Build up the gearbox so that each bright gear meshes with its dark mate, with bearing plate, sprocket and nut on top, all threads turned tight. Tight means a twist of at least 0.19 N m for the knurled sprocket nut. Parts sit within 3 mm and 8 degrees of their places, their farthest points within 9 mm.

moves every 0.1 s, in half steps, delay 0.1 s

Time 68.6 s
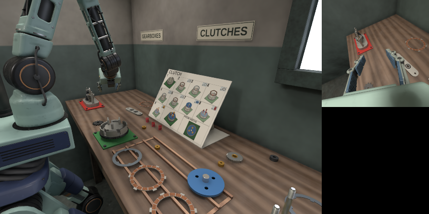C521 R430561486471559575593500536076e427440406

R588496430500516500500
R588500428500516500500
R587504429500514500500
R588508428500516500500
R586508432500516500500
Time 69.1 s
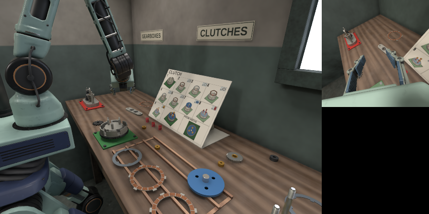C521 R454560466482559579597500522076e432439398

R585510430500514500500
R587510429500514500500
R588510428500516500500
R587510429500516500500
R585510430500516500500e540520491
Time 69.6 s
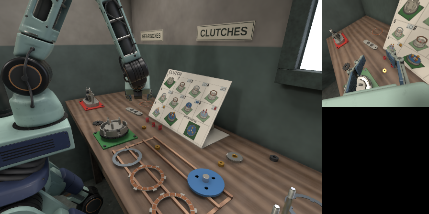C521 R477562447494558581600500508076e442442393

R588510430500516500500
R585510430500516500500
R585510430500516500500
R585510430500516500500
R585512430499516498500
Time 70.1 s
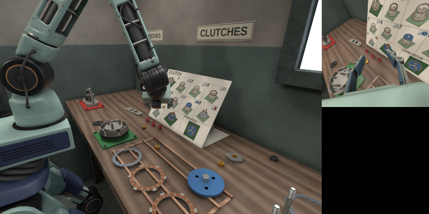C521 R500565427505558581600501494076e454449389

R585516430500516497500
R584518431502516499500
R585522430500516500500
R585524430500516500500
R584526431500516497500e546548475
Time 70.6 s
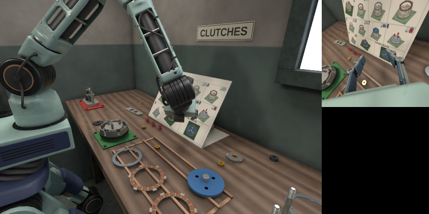C521 R524570407516558580598501480076e467458383

R582528432500516497500e543550474
R582534432500516500500e542554470
R582536432502516499500e539558465
R580536433500516497500e536558465
R580536433499516498500e532560462
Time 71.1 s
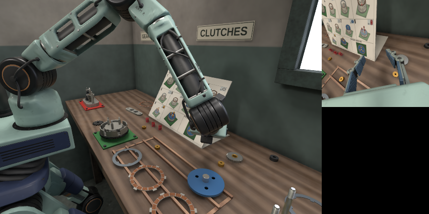C521 R546579388527557578594500467076e480474374

R575534437499516498500e527558466
R570534446500514497500
R554534472500510497500
R535534495500508500500
R520526508
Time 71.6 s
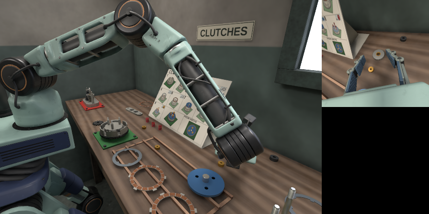C521 R563588375535556575591500457076e487490365

R510514507
R502506506
hold
hold
hold
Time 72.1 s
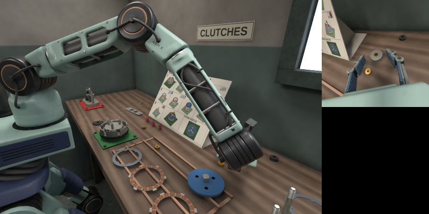C521 R565591377536556574590500456076e488493365

hold
R505504507500496500500
R506510513500492500500
R509516520499488498500
R512518524499484498500
R511520522500486500500
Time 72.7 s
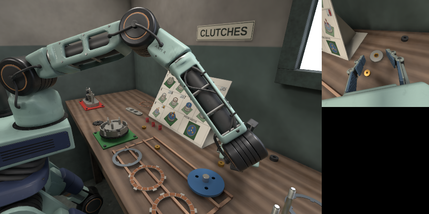C521 R566593379532556576592500461076e489497365

R509520516500492500500
R505514511500496500500
R503510505
R501508502
R500506500
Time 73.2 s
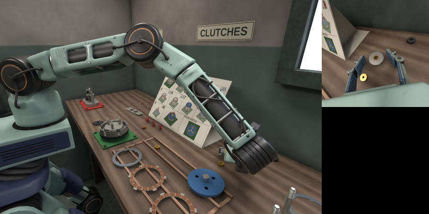C521 R569597383526557578595500469076e491504365

hold
hold
R500500500500500500473
hold
hold
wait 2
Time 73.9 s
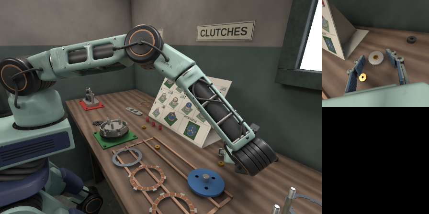C521 R569598383526557578595500468075e491504365

hold
hold
hold
hold
hold
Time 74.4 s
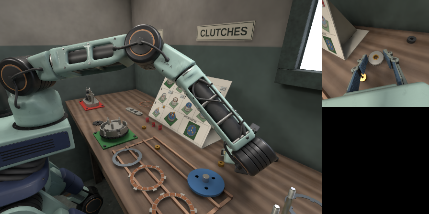C521 R569598383526557578595500468057e491504365

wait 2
R500484500
R496464501
R483438510500498500500
R467424519500494500500e481428525
R452414529500492500500e474416533
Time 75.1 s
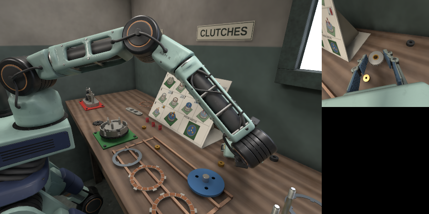C521 R566589384526557578595500469057e489493368

R443414533500492500500e467412536
R438416534501492502500
R437416535501490502500
R437414535500490500500
R437414535500490500500
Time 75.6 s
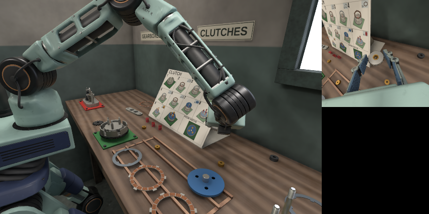C521 R552569393522557579597499474057e480474375

R438416537501490502500
R439418536501490502500
R437416535501490502500
R435418536501490502500
R433420540501490502500
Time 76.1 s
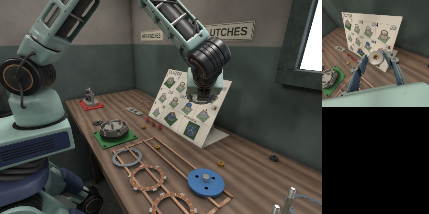C521 R533544403515557581598500483057e458450382

R431426544500490500500
R427432546500488500500
R424438549501488502500
R424444551501488502500
R420450554500486500500
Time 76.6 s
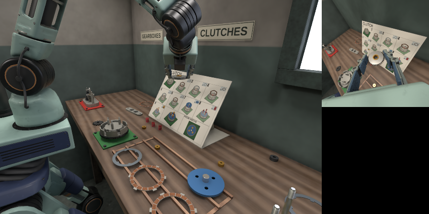C521 R515527415508557582600500491057e440440383

R416456557500486500500
R417462559501486502500
R417468559503486500500
R415474560500486500500
R413478564500486500500
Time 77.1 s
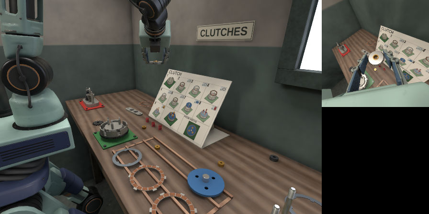C521 R493515430498557582600500503057e418433380

R413480564501484502500
R413484564501484502500
R413484564500486500500
R412484562502486499500
R410484564503484500500
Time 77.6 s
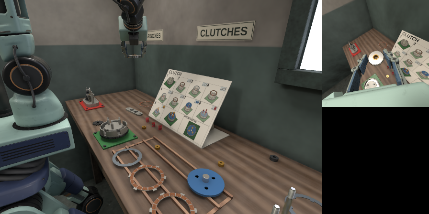C521 R469511448487557581599500516057e401432374

R413490564501486502500
R417496566500486500500
R415504567500486500500
R417512566501486502500
R418524568501486502500
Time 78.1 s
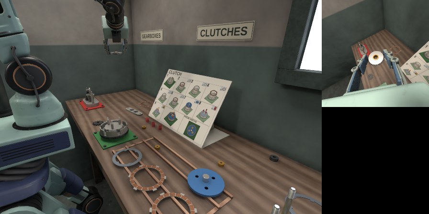C521 R446509466476557578596499529057e394433370

R424532566501488502500
R429540565501488502500
R429550565502488499500
R433558562502490499500
R438564558500492500500
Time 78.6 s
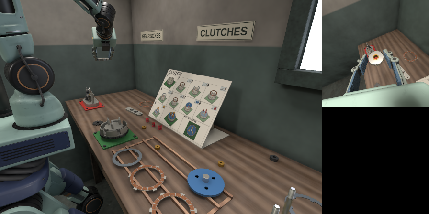C521 R424519485466557575591500541057e400432375

R444570559500492500500
R447574557500490500500
R449576556500490500500
R449576556500492500500
R447578557500492500500
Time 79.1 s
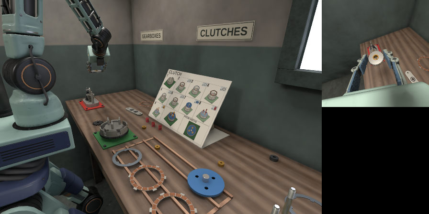C521 R407540503459557571587500550057e416436400

R448578559502492499500e534540601
R450574560502494499500e523544599
R446568563500494500500e517548593
R445556568500496500500e507550586
R448544571500496500500e498546573
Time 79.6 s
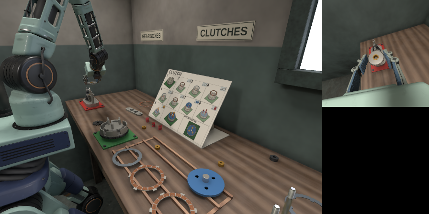C521 R392559519454557568583500556057e422447425

R456528566
R468514552
R483506534
R493504517
R500502507
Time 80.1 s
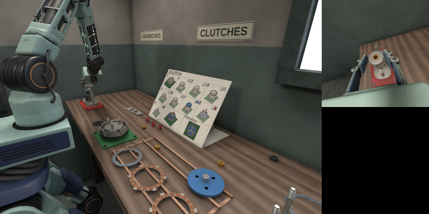C521 R382565533453557567582500557057e420454435

hold
hold
hold
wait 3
R500502500
R501506502503502500500
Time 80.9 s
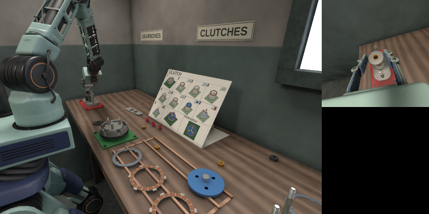C521 R382565533453557567582500557057e421454435

R501508502
R503510500
R502510499
R500510500
R500510500
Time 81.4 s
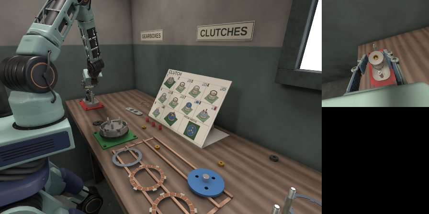C521 R382568534454556569583500556057e420455437

R500508500
R500508500
R500510500
R500510500
R500512500
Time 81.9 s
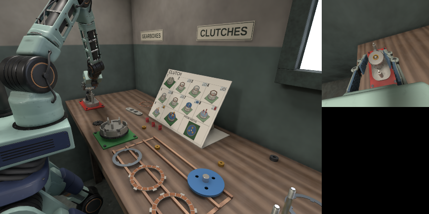C521 R382571534454556569583500556057e420457439

R500510500
R500510500
R500510500
R500508500
R500508500
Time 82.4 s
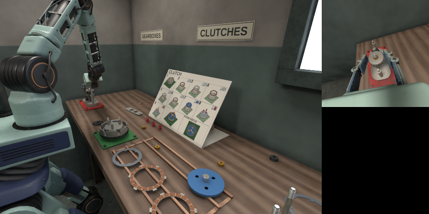C521 R382573534454556569583500556057e420459440

R500510500
R500512500
R500510500
R500510500
R500510500
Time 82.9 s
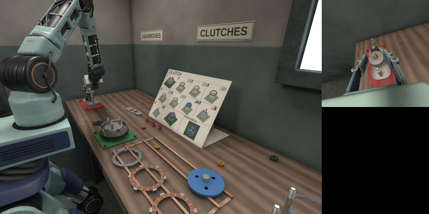C521 R382576534454556569583500556057e420461442

R500510500
R500510500
R500510500
R500500500
hold
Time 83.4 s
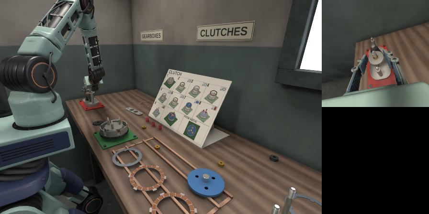C521 R382577534454556569583500556057e420462443

hold
hold
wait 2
R500502500500500500513
hold
hold
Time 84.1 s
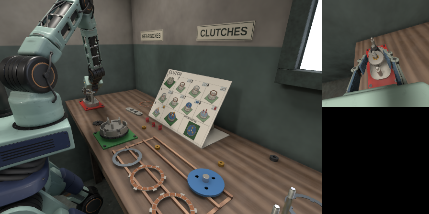C521 R382577534454556569583500556061e420462443

hold
hold
hold
R507490490
R517480476
R532466455
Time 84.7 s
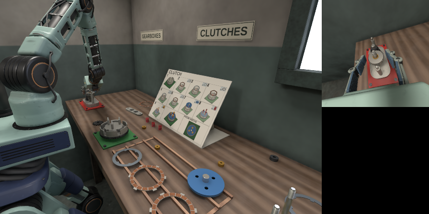C521 R383576532454556569583500556071e421461442

R543456440500500500484
R554460437499500498500
R560474446497498500500
R575496454496496498500
R590514461496494498500
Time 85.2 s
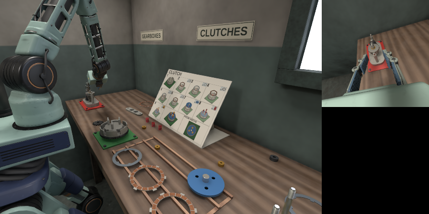C521 R397567517454557568583499556055e425451429

R597524463496492498500
R601528466493492497500
R601528466495494496500
R598528465495494496500
R599526467495494496500
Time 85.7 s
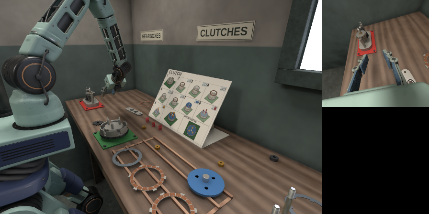C521 R426575506451562562579500562055e439454426

R601526466495494496500
R599526464495494496500e538528505
R598526465495494496500e536530506
R599528467497494495500e540532504
R599528467497496495500
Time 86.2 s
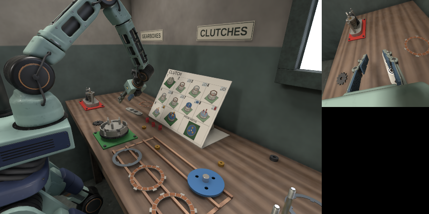C521 R453582496450566556575500567055e451462427

R587524470496496498500
R568522479496496498500
R540526491
R517530503500498497500
R501524509
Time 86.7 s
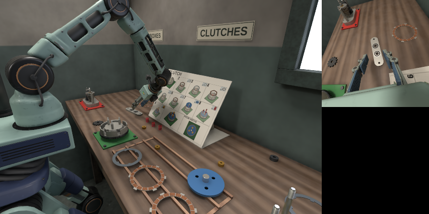C521 R468588491449568553573501569055e458470427

R496514508
R495506503
R498502501
hold
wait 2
R491508509
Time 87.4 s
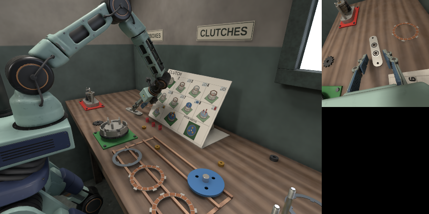C521 R468591492450568553572500569055e459472429

R484516516500502500500
R481524521
R481526518
R488522514
R495514506
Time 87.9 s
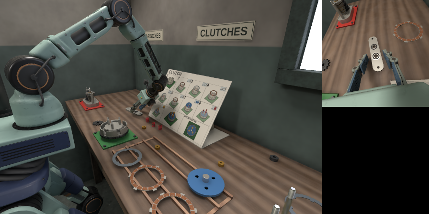C521 R464596496450568553573500569055e459475431

R498508501
R500504500
hold
hold
R500500500498500501473
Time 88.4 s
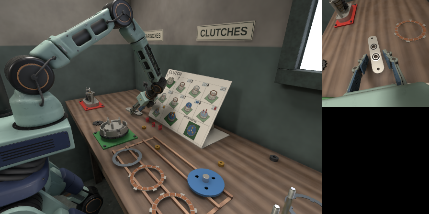C521 R464598497450568553573500569055e460477432

hold
hold
hold
hold
hold
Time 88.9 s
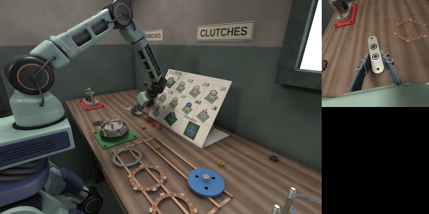C521 R464598497450568553573501568038e460477432

hold
hold
R500484500
R497468502
R481448508502502499500
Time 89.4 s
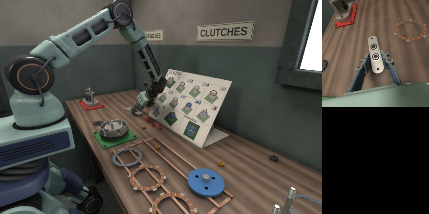C521 R464597497450568553573501568037e459476432

R462438515
R441434524500504500500
R425436533500504500500e438444495
R416442537500504500500
R412446538501504502500
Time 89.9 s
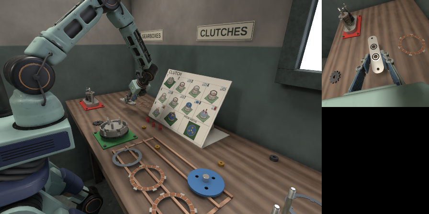C521 R452581502452569555575500566037e447462429

R410452539501506502500
R412458538501506502500
R408458540501504502500
R408458540500506500500
R407462541500506500500
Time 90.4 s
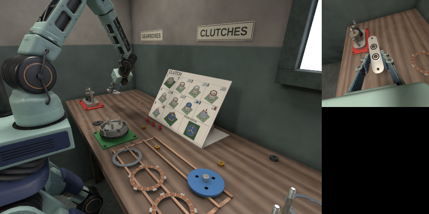C521 R427568513455568557578500562037e432451426

R406470540501506502500
R404480541501506502500
R404490541500504500500
R405498543502504499500
R410506539
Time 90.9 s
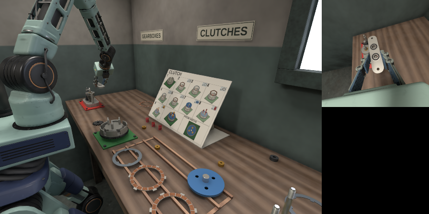C521 R401562525458569559582500558037e420448426

R427510532e472514527
R446510524501500502500
R466508514
R483502507
R494500502
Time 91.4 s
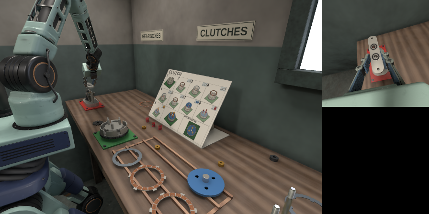C521 R383564533459568560583500556037e414451433

hold
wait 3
R500498500
hold
hold
R500502500
